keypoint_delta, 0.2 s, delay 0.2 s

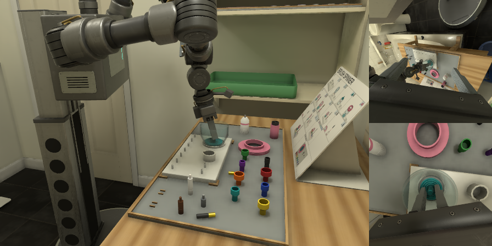R 95 379 912, 26 97 1, 5 0 -100, 22. L -47 109 1209, -7 80 -59, 53 53 66, 110. Base. Camera 440, -1 35 94, 100 2 0

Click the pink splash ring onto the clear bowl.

R523446498501500500501500500 L500500500 B500500500
